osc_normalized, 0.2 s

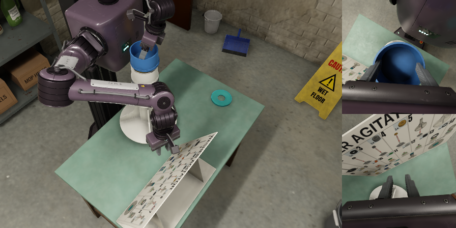R 469 -314 981, 0 0 -100, -50 -87 0, 28. L 254 -81 1178, -32 -9 -94, -28 96 0, 78. Base. Camera 717 -749 1915, -26 52 -82, 88 48 2

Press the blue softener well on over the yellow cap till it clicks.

[0.000, 0.000, 0.000, 0.000, 0.000, 0.000, 0.50, -0.028, -0.011, -0.007, 0.000, 0.001, -0.005, -0.50, 0.000, 0.000, 0.000]
